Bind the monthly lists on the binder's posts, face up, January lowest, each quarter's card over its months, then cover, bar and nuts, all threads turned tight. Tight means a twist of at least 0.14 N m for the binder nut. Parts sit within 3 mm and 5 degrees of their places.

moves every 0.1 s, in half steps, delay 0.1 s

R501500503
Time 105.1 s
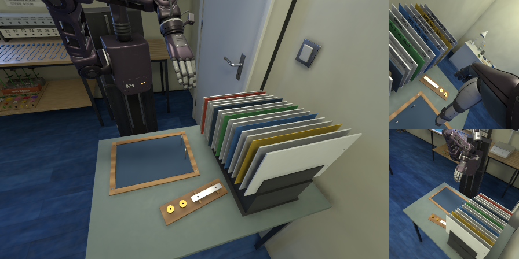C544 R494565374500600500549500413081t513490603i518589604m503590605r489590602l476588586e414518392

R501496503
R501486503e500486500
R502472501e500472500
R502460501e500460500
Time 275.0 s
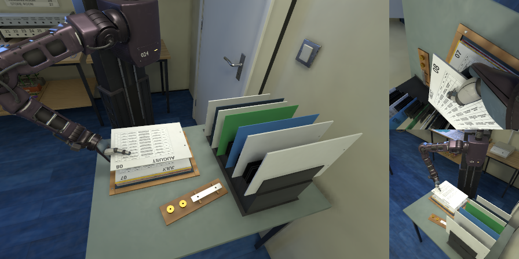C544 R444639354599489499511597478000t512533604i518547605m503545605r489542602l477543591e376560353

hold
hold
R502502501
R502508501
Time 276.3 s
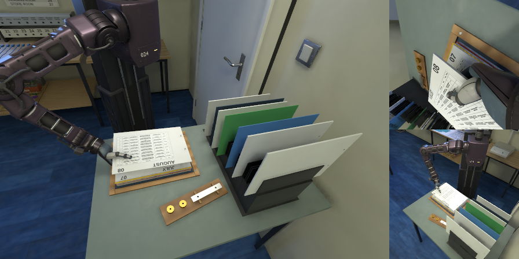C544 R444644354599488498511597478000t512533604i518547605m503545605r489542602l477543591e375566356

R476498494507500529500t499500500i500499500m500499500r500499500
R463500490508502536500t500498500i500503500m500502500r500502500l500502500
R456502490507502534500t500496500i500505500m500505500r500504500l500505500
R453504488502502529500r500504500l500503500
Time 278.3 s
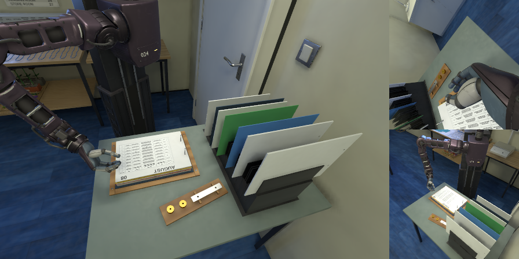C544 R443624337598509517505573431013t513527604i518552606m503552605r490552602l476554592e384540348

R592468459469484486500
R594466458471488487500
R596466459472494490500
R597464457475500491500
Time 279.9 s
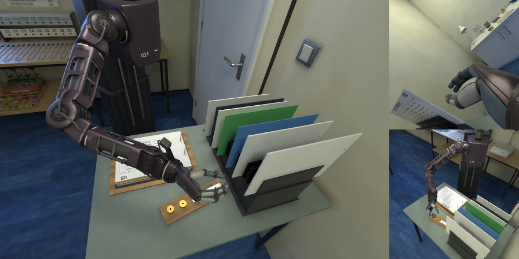C544 R524599308598497518518507402013t513527604i518552606m503552605r490552602l476554592e417589349

hold
R500500504
hold
hold
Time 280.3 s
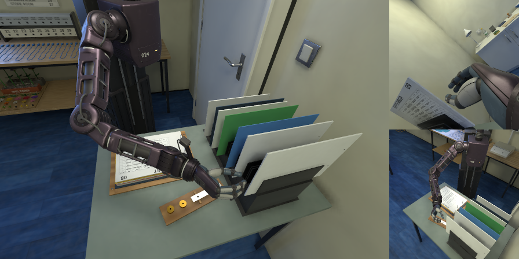C544 R533601310599497516516500401013t513527604i518552606m503552605r490552602l476554592e426593351

hold
R518498508
R534498513
R545498517
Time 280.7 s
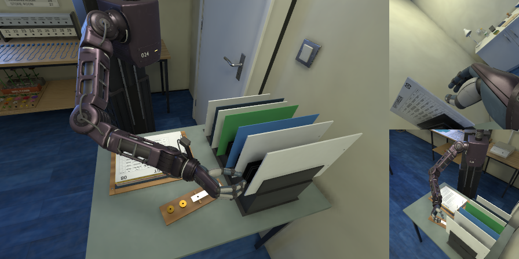C544 R534601310599497516516501401013t513527604i518552606m503552605r490552602l476554592e427593351

R545498517
R543498516
R539498515
R526498511
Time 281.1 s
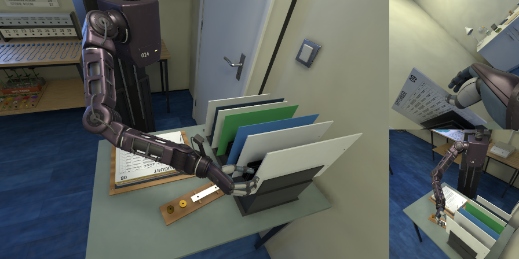C544 R543601313599497516516501401013t513527604i518552606m503552605r490552602l476554592e435594353

hold
hold
hold
hold
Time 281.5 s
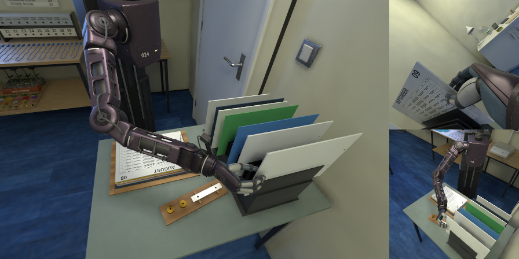C544 R546601314599497516516501401013t513527604i518552606m503552605r490552602l476554592e438594354

hold
R498498504
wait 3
Rt500503501i500494500m501496501r500495500l501495500
R501498503
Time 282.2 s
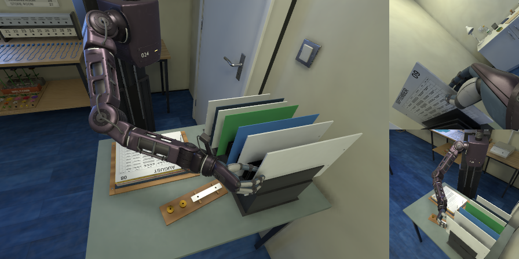C544 R546601314599497516516501401013t513527604i518552606m503552605r490552602l476554592e438594353

R503498503t500504500i500493499m500495500r500495500l500495500
Rt500506500i500493500m500494500r500495500l500495500
Rt500506500m500494500r500495500l500495500
R498498504t500503499i499498499m500499499r500494500l500494500
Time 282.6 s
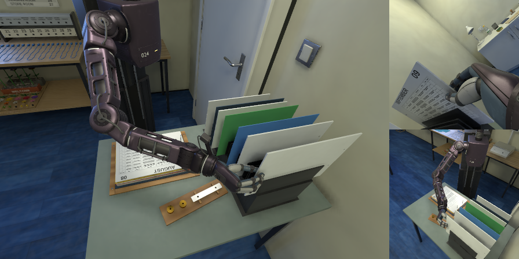C544 R547601314599497516516501401003t513530605i518545605m503547606r490547602l477548592e439594354

R497498503t501511495i499495497m500499498
R491498500t502519491i499491495m500497497r500497498l501499500
R467498495t502521490i499490495r501495498l501498499
R442498488t502521491i499490496m500496498
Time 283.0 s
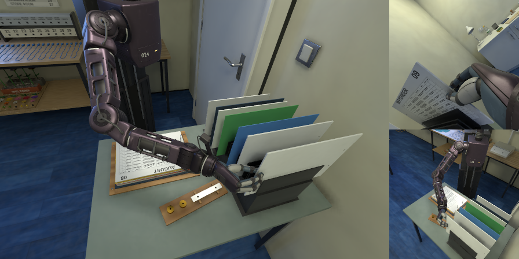C544 R546601314599497517517500401000t513531604i518543605m503545605r489544603l476545592e438594353

R427498482r501496498
R427498482r501495498l501498499e435494489
R429498482e436492492
R435498485r500496498e441494496
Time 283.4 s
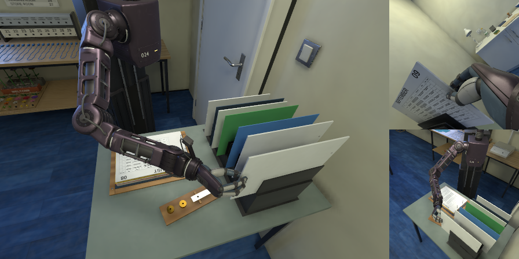C544 R533601310599497516516500401000t513532604i518543605m503544604r490544603l476545592e426593351

R456498492e461496499
hold
hold
hold
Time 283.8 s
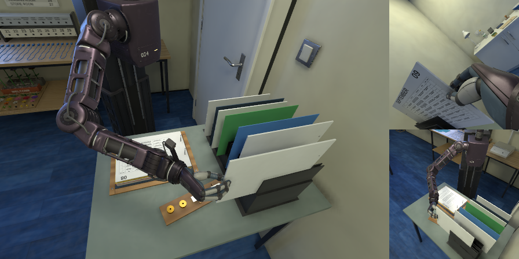C544 R524601308599497516516500401000t513532604i518543605m503544604r489544603l476545592e418592351

R501498503
Rt502515494i499493497m501498499l501499500
R499498502t501505498i500498499m500499499r500499500l500499500
Rt500499500i500501500m500501500r500501500l500501500
R495498502t500497500i500503500m499503500r500503500l499503500
R497498501499500497500t500496500i500505500m500505500r500504499l500505500
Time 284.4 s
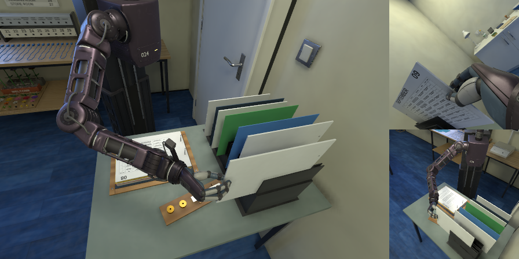C544 R524600308599497517517500401002t512530604i518544605m503545604r489545603l476545592e418592351

R507498503497496492500t500495500i500508500m500506501r500508499l500507500
R523502508496490489500t500498500i500506500
R531502509495486487500r501505500l501505500
R537500510492482483500m500502500
